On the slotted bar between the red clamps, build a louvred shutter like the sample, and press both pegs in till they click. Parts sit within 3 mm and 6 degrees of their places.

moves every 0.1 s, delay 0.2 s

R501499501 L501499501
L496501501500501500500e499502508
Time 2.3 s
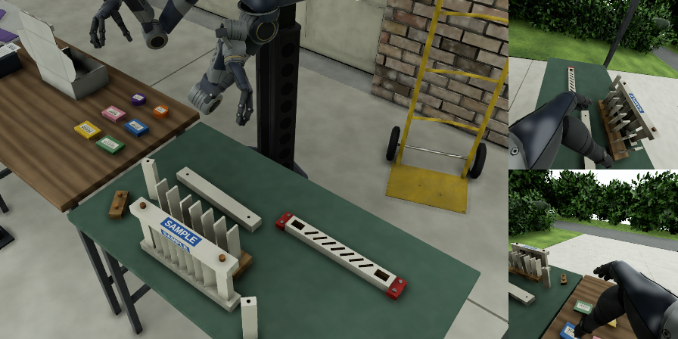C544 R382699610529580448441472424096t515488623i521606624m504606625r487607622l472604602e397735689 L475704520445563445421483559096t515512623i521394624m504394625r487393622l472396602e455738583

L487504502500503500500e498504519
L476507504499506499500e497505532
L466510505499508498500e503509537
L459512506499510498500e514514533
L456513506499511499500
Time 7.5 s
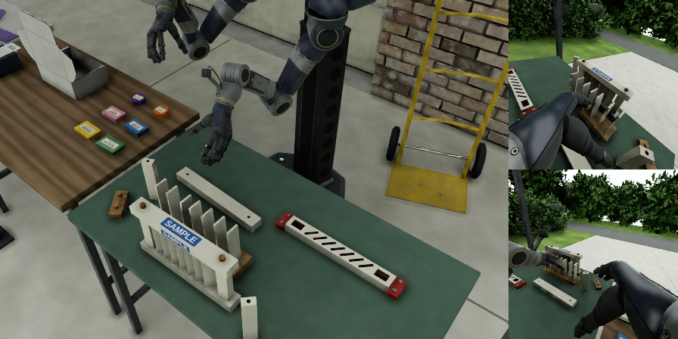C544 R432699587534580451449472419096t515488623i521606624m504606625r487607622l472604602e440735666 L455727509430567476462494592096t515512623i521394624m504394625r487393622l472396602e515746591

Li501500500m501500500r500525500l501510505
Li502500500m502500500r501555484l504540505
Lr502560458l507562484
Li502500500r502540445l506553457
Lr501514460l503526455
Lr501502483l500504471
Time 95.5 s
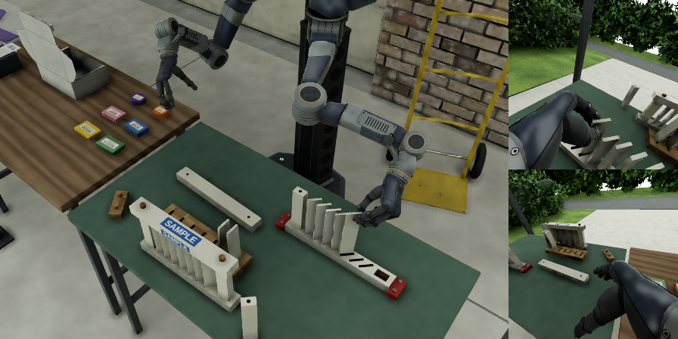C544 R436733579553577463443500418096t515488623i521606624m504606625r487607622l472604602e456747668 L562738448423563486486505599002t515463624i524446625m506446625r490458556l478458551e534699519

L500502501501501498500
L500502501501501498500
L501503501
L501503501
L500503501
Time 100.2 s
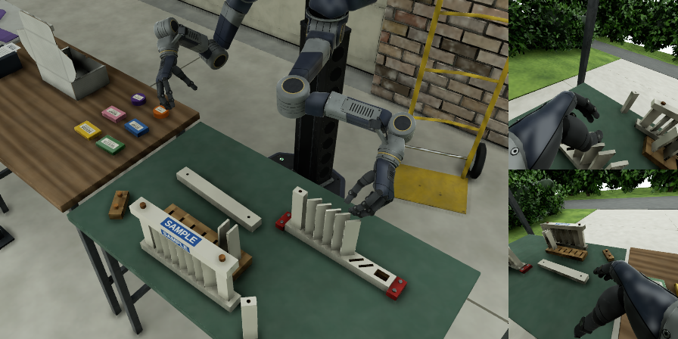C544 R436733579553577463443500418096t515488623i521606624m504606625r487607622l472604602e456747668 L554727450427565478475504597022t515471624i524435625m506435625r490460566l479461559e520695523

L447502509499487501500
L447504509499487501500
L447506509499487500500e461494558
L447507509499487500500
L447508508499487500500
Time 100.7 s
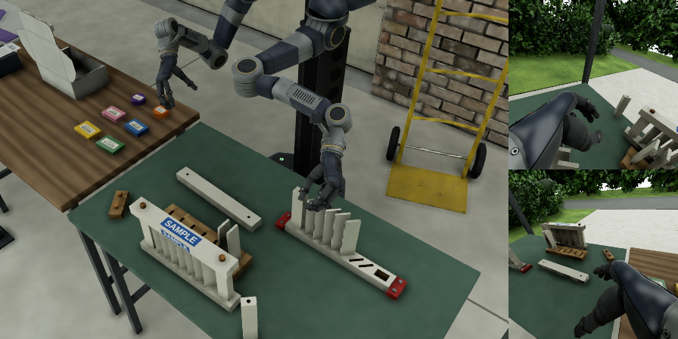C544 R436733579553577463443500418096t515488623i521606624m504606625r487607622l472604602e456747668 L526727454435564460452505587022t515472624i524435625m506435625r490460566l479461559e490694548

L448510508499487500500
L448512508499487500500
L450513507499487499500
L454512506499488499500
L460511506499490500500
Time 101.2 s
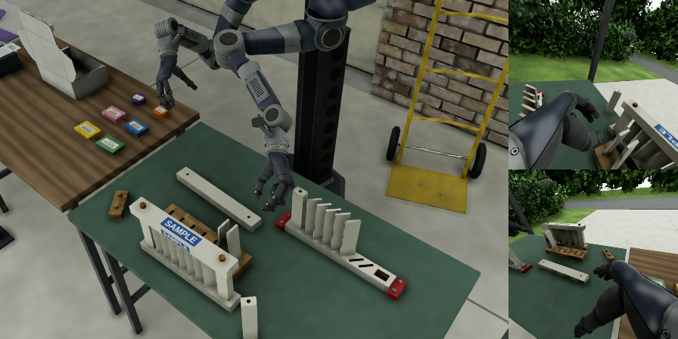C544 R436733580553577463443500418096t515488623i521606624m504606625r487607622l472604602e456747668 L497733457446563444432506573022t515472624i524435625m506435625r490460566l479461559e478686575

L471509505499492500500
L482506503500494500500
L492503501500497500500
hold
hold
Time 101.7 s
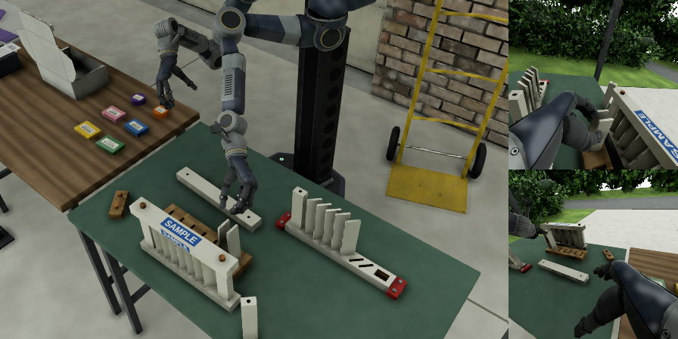C544 R436733580553576463443500418096t515488623i521606624m504606625r487607622l472604602e456747668 L478739460457562435421508560022t515472624i524435625m506435625r490460566l479461559e479670576

hold
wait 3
L502500500
hold
L502500500
hold
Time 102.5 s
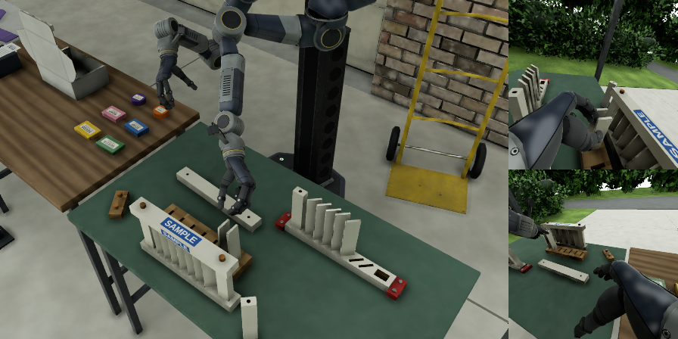C544 R436733580553576463443500418096t515488623i521606624m504606625r487607622l472604602e456747668 L477739459457562435420508560022t515472624i524435625m506435625r490460566l479461559e479670575

hold
L504500497502500502500t500501500i500499500m500499500
L506502492504500504500
L506503490505500505500
L505504490504501504500m500499500
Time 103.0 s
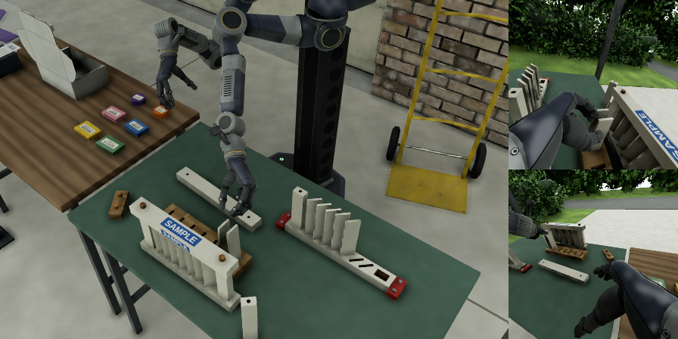C544 R436733580553576463443500418096t515488623i521606624m504606625r487607622l472604602e456747668 L479739458456563436420505560023t515472624i524434625m506435625r490460566l479461559e479669574

L500507490502501503500
L496511491
L494511492
L496509494
L498505497
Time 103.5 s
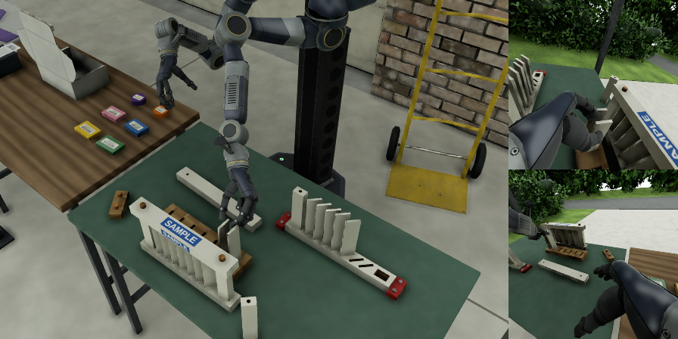C544 R436733580553577463443500418096t515488623i521606624m504606625r487607622l472604602e456747668 L479743453452563439420498561024t515472624i524434625m507433625r490460566l479461559e482668565

L500501500
hold
hold
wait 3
L500498501
hold
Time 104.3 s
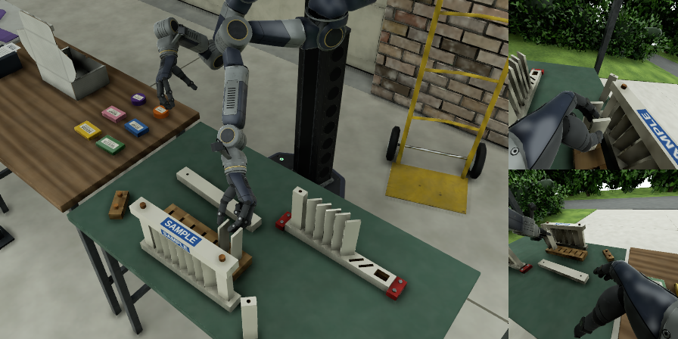C544 R436733580553576463443500418096t515488623i521606624m504606625r487607622l472604602e456747668 L477746451452563439420498560024t515472624i524434625m507434625r490460566l479461559e483671563

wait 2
Lt500495500i500504500m500505500
hold
Lt500495500i500505500m500505500
Lt500495500i500505500m500505500
Lt500496500i500505500m500505500
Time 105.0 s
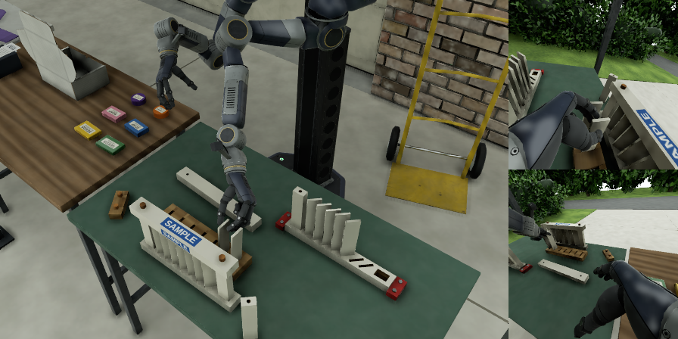C544 R436733580553576463443500418096t515488623i521606624m504606625r487607622l472604602e456747668 L477746451452563439420498560018t515469624i524436625m507437625r490460566l479461559e483670563

Lt500496500i500505500m500505500
Lt500495500i500505500m500505500
Lt500495500i500505500m500505500
Lt500500499i500506500m500501500
Lt500494498i499502499m499503498
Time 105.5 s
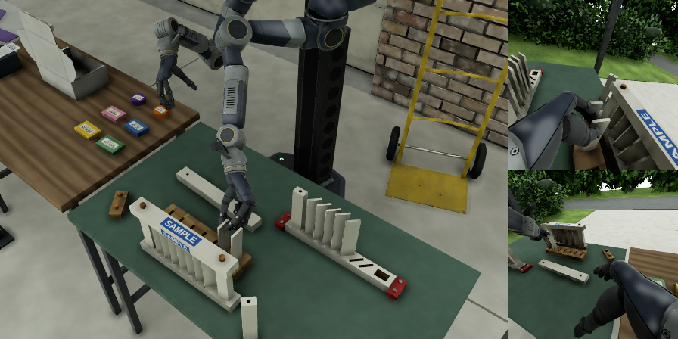C544 R436733580553576463443500418096t515488623i521606624m504606625r487607622l472604602e456747668 L477746451452563439420498560006t515464625i524443626m507443626r490460566l479461559e483670563

Lt501488496i498504498m499505497r500500498l500500498
Lt502482494i498504497m499506497r500500497
Lt502484494i499506497m500506497l501500497
Lt502485495m500507497r500500497
L501495501i499508497r500500497l501499498
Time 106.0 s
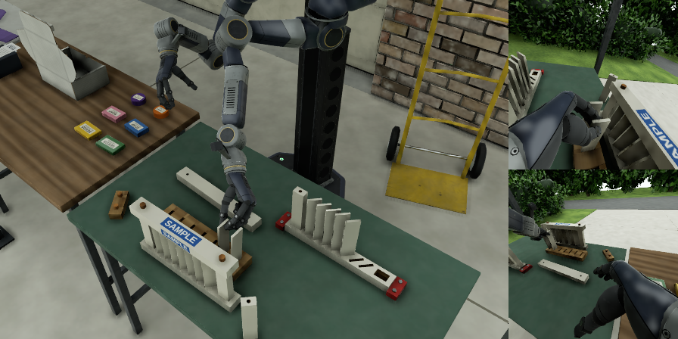C544 R436733580553576463443500418096t515488623i521606624m504606625r487607622l472604602e456747668 L477745451452563439420498560003t515462624i523445626m506445625r490460564l479460558e483670563

L501487501l500500498
L501478501t501486495r500500497l500500498
L502473502
L507475505500501500500i498507498r500499497l500499498
L514482511500503500500
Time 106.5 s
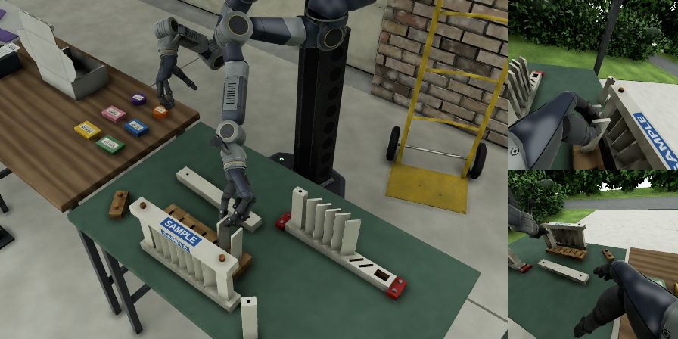C544 R436733580553576463443500418096t515488623i521606624m504606625r487607622l472604602e456747668 L477741451452563439420498560002t515462624i524445625m507445625r490460560l479460555e483666563

L524489517500505500500
L535493523500506500500r500499498l500499498
L543495520499508500500
L546496509499509500500
L547497495499510500500r499498499e499540483
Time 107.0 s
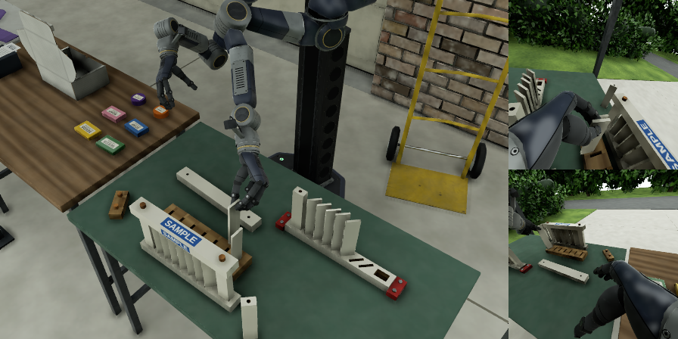C544 R436733580553576463443500418096t515488623i521606624m504606625r487607622l472604602e456747668 L487732458449564443424498565002t515462624i524445626m507445626r490459557l478459552e481663572

L548499481499511500500e509533459
L548500473499512500500e518529447
L547501471499512500500e527522441
L546500471499512500500e534517442
L546500470499511500500e541514444
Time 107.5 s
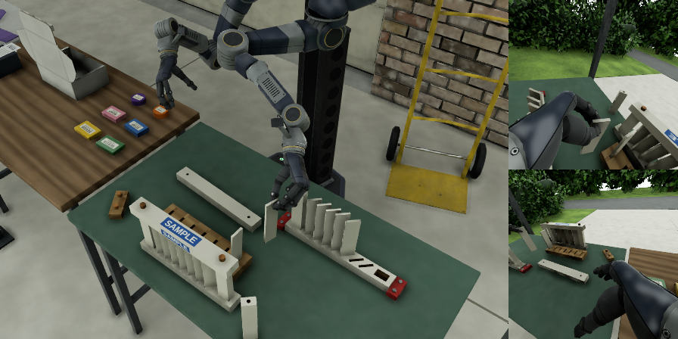C544 R436733580553576463443500418096t515488623i521606624m504606625r487607622l472604602e456747668 L512731454439563452438500579002t515462624i524445626m507445626r490457556l478458551e483683560

L546500470498511500500e546508448
L547500470498511500500
L547500473499511500500
L548501477499511500500
L547503488499511500500e558504473
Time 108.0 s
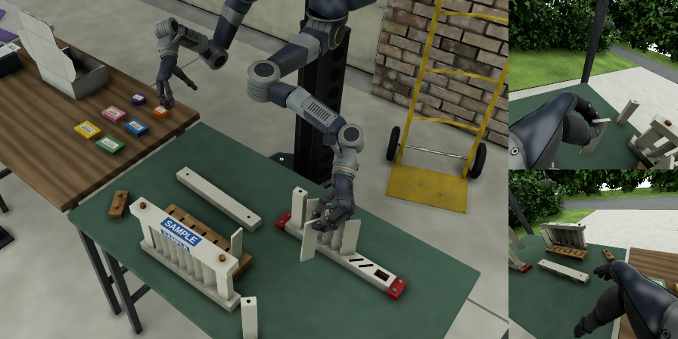C544 R436733579553577463443500418096t515488623i521606624m504606625r487607622l472604602e456747668 L536732438430563466457502590002t515462624i524445626m507445626r490457556l478458551e506690531

L544505502498511499500e551502481
L539506515498511499500
L533508525499510500500
L525507526499507500500
L516505521499505500500
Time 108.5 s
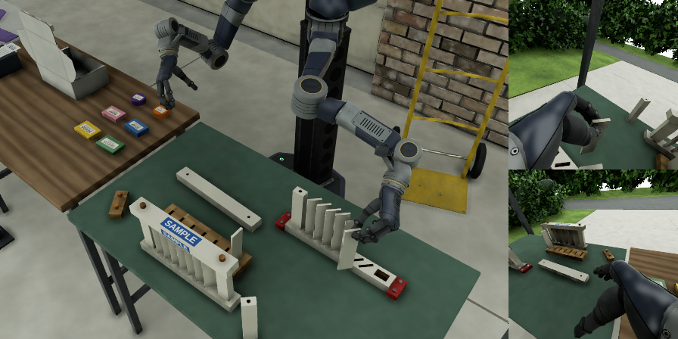C544 R437733579553577463443500418096t515488623i521606624m504606625r487607622l472604602e456747668 L560735434425563480478504597002t515462624i524445626m507445626r490457556l478458551e535693517

L509502513500503500500
L504500506
hold
hold
hold
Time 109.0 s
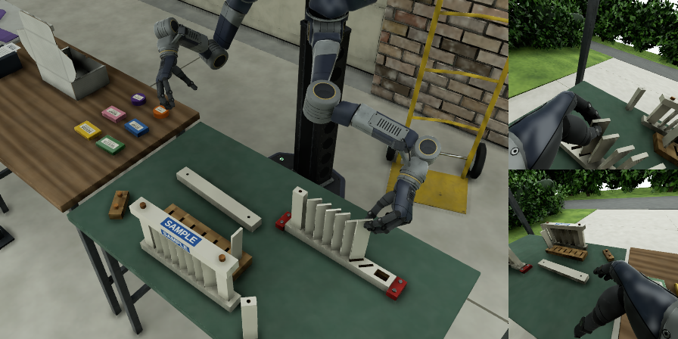C544 R436733579553577463443500418096t515488623i521606624m504606625r487607622l472604602e456747668 L568738443423563487486504599002t515462624i524445626m507445626r490457556l478458551e542696517

hold
hold
hold
L500498502
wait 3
L500502501
L500504502500500499500
L500505502
L500504501
L500504501
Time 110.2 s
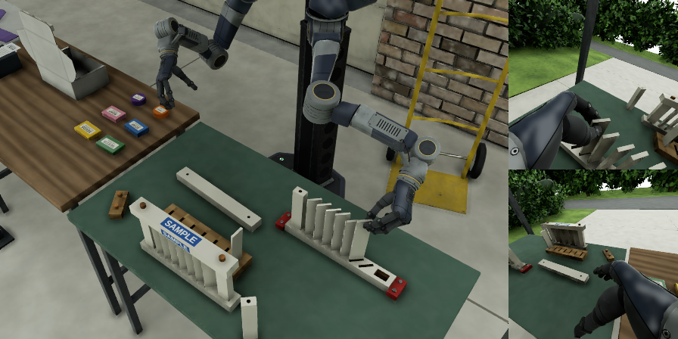C544 R436733579553577463443500418096t515488623i521606624m504606625r487607622l472604602e456747668 L568738443424563487486504599002t515462624i524445626m507445626r490457556l478458551e542696517

L501505502
L501506502
L501506501
L500506501
L500505501
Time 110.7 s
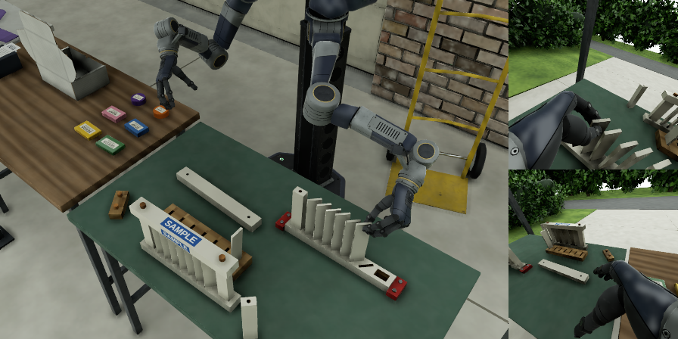C544 R436733579553577463443500418096t515488623i521606624m504606625r487607622l472604602e456747668 L568742444424564487486504599002t515462624i524445626m507445626r490457556l478458551e542698517

hold
hold
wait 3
Lt501493498i499504498m499504498
Lt499500500i500501500m500501500
Lt500502500i500498500m500498500
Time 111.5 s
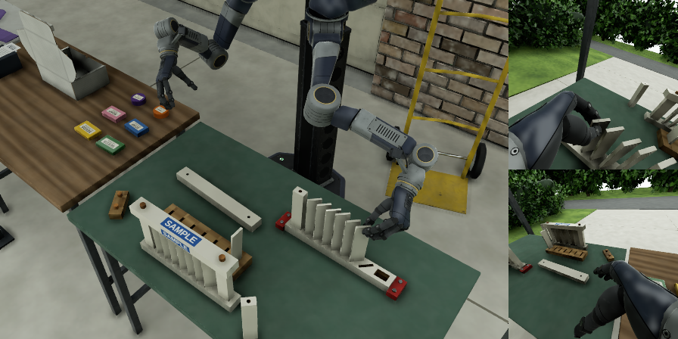C544 R436733579553577463443500418096t515488623i521606624m504606625r487607622l472604602e456747668 L568744443424564487486504599002t515462624i524445626m507445626r490457556l478458551e543699517

Lt500502500i500497500m500497500
Lt500502500i500497500m500497500
Lm500498500
L500499502t500501500r500501502l500501501
Lr500502506l501502505
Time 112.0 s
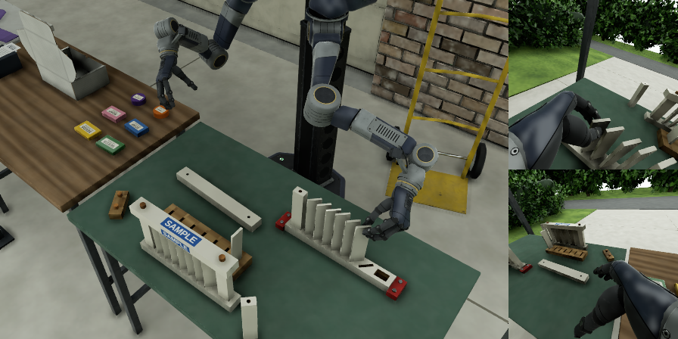C544 R436733579553577463443500418096t515488623i521606624m504606625r487607622l472604602e456747668 L568744443424564487486504599008t515465625i524442626m506442626r490457556l478458551e543699517

L501499502r500501504l500501504
L503499501r501503504l500501503
L504499501r501502504l501502503
Ll501502503
Lr500500502
